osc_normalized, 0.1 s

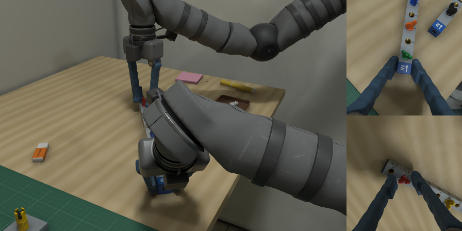R 635 -296 845, 0 1 -100, -67 75 0, 29. L 624 24 820, 2 -58 -81, -100 -3 0, 24. Camera 686 507 1207, -14 -88 -46, -99 15 1

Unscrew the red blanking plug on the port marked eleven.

[0.001, -0.002, 0.005, 0.001, -0.001, -0.335, 0.53, 0.000, 0.000, 0.000, 0.000, 0.000, 0.000, 1.00]
